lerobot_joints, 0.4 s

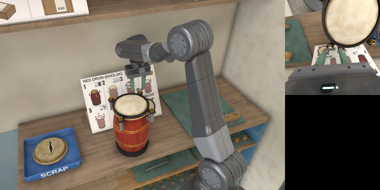R joints 2 35 73 0 72 21, 592 -87 294, 0 0 -100, 39 92 0, 42. Torso joints 474. Base. Camera -112 510 967, 59 -52 -62, -66 -75 0
{"j1.pos": 2.3, "j2.pos": 35.0, "j3.pos": 72.6, "j4.pos": 0.0, "j5.pos": 72.5, "j6.pos": 20.6, "grip.pos": 38, "t1.pos": 474.4, "forward.pos": 0.0, "left.pos": 0.0, "turn_left.pos": 0.0}

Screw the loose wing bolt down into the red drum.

{"j1.pos": 0.1, "j2.pos": 31.3, "j3.pos": 78.5, "j4.pos": 0.0, "j5.pos": 70.2, "j6.pos": 20.6, "grip.pos": 38, "t1.pos": 474.4, "forward.pos": 0.0, "left.pos": 0.0, "turn_left.pos": 0.0}
